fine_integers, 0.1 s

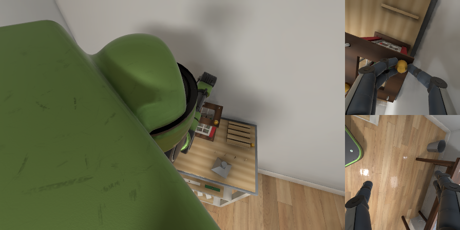R 339 -316 111, 40 -15 -90, 85 -31 43, 126, tips 0 -75 146, 12 74 147, -12 74 147. L 485 621 210, -2 -4 -100, 45 89 -4, 18, tips 0 18 145, 12 -18 147, -12 -17 146. Base. Head 68 55. Camera 60 69 998, 22 54 -82, 93 -38 0
33914,-31607,11073,22617,15798,3542,12610,0,-7487,14558,1152,7369,14672,-1151,7369,14672,48465,62083,21021,-7198,-30498,685,1796,0,1790,14511,1151,-1779,14654,-1151,-1652,14649,0,0,0,11813,9522

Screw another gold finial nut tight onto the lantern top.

33953,-31615,11057,22626,15802,3545,12610,0,-7483,14560,1152,7360,14675,-1151,7360,14675,48307,62295,21210,1630,-31426,572,2345,0,2090,14511,1151,-2179,14654,-1152,-2052,14649,-18,15,2,11810,9522
